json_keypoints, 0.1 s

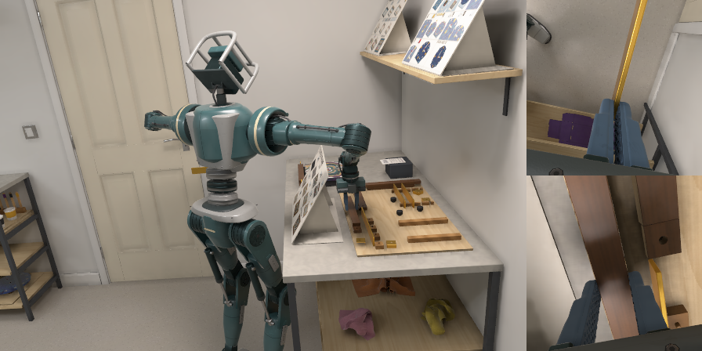R 302 -392 52, 0 0 -100, 59 -81 0, 29. L 349 454 113, 0 0 -100, 80 60 0, 4. Base. Camera -1088 -1167 770, 71 63 -33, 63 -77 -11
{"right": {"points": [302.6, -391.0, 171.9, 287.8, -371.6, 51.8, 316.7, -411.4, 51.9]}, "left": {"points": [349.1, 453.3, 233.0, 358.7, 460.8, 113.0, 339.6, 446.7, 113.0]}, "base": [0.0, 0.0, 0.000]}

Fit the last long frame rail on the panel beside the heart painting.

{"right": {"points": [321.6, -385.0, 204.9, 309.9, -369.5, 84.8, 332.6, -401.4, 84.9]}, "left": {"points": [348.8, 453.5, 233.2, 357.1, 459.9, 113.2, 340.8, 447.9, 113.2]}, "base": [0.2, 0.1, 0.000]}
